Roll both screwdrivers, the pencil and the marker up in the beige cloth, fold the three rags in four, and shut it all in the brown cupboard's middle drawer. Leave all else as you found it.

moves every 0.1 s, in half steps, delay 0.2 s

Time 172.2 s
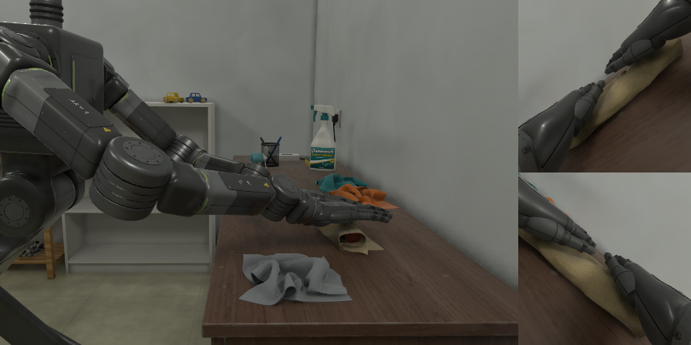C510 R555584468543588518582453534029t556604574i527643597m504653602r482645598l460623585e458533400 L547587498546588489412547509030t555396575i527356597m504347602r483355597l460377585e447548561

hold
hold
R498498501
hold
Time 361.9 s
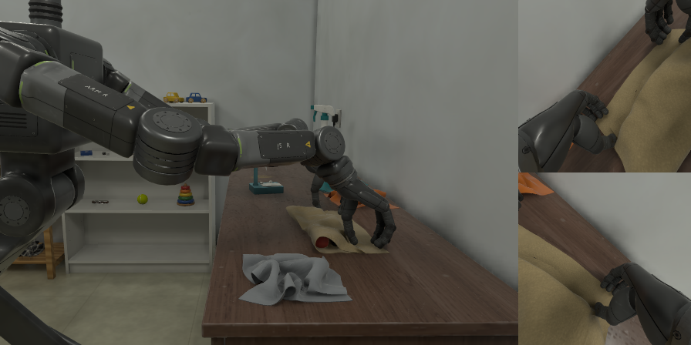C510 R560575457500600500599500512022t516532622i521569624m504571624r488570622l472572609e469522413 L552575516501600500403501523040t515481624i521425625m505425625r488425622l473423609e458535557

Rt500496502i500499501l500496500
Rt499496502m500499501r500497500l500497500
Rt499496501m500499501r500497500l500497500 Lm500500501
hold
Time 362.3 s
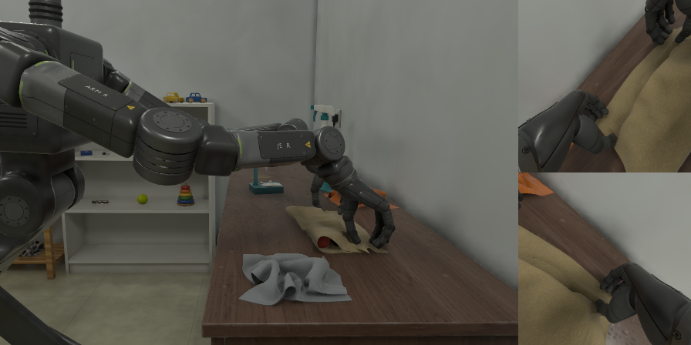C510 R560575457500600500599500512021t516532623i521568625m504568624r488566622l472568609e469522413 L552575516501600500403501523040t515481624i521426625m504425625r488425622l473423609e458535557

Rt500497501m500499500r500498500l500498500
Rt500497501 L496506501
hold
Rl500499500 Lm501500500
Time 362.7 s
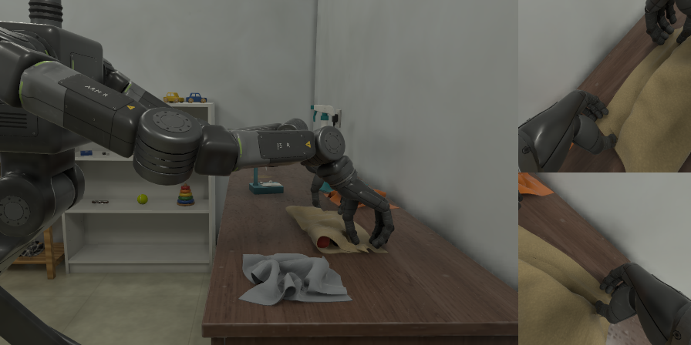C510 R560575457500600500599500512023t515530623i521567625m504567625r488563622l472565609e469522413 L552575516502600500403502523040t515481624i521426625m504425626r488425622l473423609e458535557

hold
Rt500499501m500499500r500499500 Lt500498500i500502500m500503500r500502500l500501500
Rt500503500i500497500m500498500 Lt500495500i500505500m500505500r500505500l500504500
Rt501507499i500495499m500497500 Lm500505500r500505500
Rt501508498i500494499m500496499r499499500l500499500 L498508501i500505500m500505500r500505500l500504500
R498510499t501508498i500494498r499498500l500498500 Lt500496500i500505500m500505500r500505500l500505500
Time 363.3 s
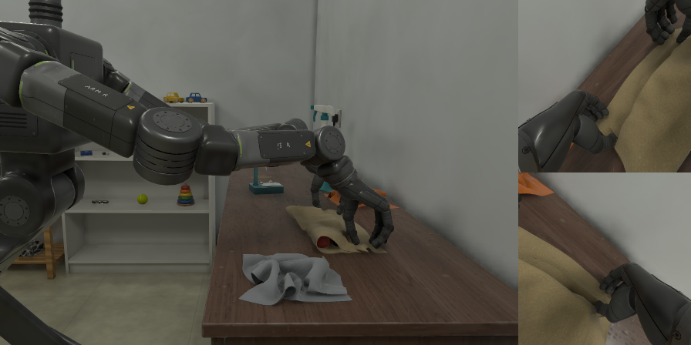C510 R560575457500600500599500512020t515531624i521566625m504566625r488562622l472564609e469522413 L552575516501600500403501523034t515478624i521430625m504429625r488429622l472426609e458535557

Rm500497500 Lt500496500i500505500m500505500r500505500
Rr500498500 Lt500495500i500505500m500505500r500505500l500505500
Ri500499500 Lt501495500i500505500m500505500r500505500l500505500
Ri500499500l501499500 L496506501t501495500i500505500m500505500r500505500l500506500
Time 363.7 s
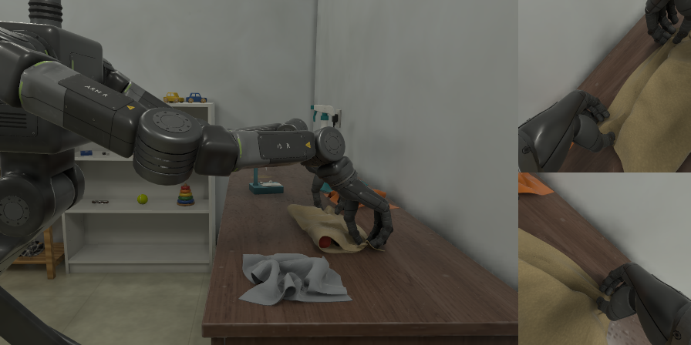C510 R560575457500600500599500512009t516538622i521561623m504561624r487560622l472562609e469522413 L552575516501600500403501523026t514476624i521435626m504435625r488435622l472431609e458535557

Rt500502499 Lt501495500i500506500m500505500r500505500l500506500
R498508499i500499500r500499500l500499500 Lt500494500i500506500m500505500r500505500l500506500
Rl500499500 L498508501t500494500i500506500m500505500r500505500l500506500
Lt500494500i500507500m500505500r500505500l500506500
